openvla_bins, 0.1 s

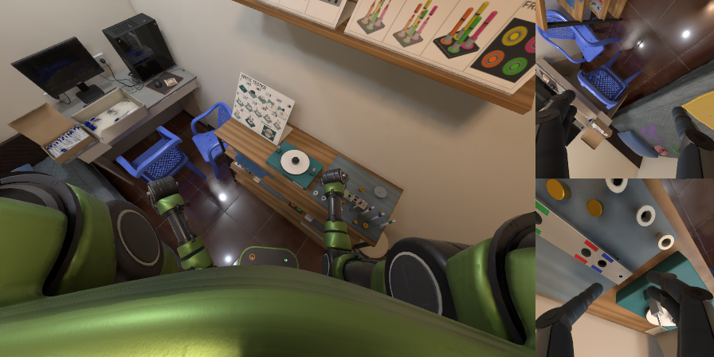R 333 15 976, -5 13 99, -98 17 -7, 59, tips 0 -39 145, 12 38 147, -12 38 147. L -435 97 806, -35 -4 94, -13 99 0, 126, tips 0 75 145, 12 -74 147, -12 -74 147. Base. Camera 981, 0 -44 -90

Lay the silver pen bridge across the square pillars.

141 133 130 117 122 103 121 128 128 128 128 128 128 128 128 128 128 128 128 128 128 128 255 128 128 128 128 128 128 128 128 128 128 128 128
